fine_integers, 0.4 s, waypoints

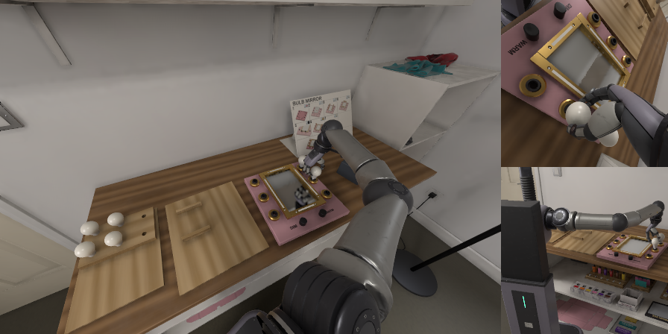R 330 -609 92, -18 -44 -88, 45 76 -47, 39, tips 12 13 104, 21 65 106, 6 65 105, -9 34 51. Base. Head -40 43. Camera 113 -56 600, 56 -47 -68, -64 -76 0
32955,-60944,9177,-7652,-28873,7456,3901,1203,1335,10443,2055,6457,10567,569,6535,10514,-862,3415,5066,0,0,0,-6998,7488

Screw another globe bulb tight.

33099,-61132,9061,-19806,-19545,5521,2450,1368,2838,10221,1928,5497,10438,547,5763,10324,-862,3515,4866,-10,-83,-6,-6996,7488
